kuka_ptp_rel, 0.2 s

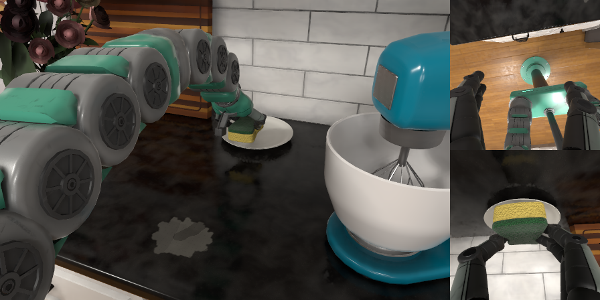R joints 3 20 -3 8 -1 15 -84, 980 -202 79, 67 -2 -74, 4 100 0, 43, tips 0 -33 146, 12 27 147, -12 26 147. L joints -11 0 -2 19 4 35 89, 421 114 296, 0 0 -100, -23 -97 0, 126, tips 0 75 145, 12 -74 147, -12 -74 147. Camera 248 -452 456, 80 33 -51, 37 -93 -3

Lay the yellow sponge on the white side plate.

R: PTP_REL {A1 0.54, A2 2.65, A3 0.16, A4 -3.46, A5 0.01, A6 1.75, A7 -1.73}
R: GRIP(27.8)
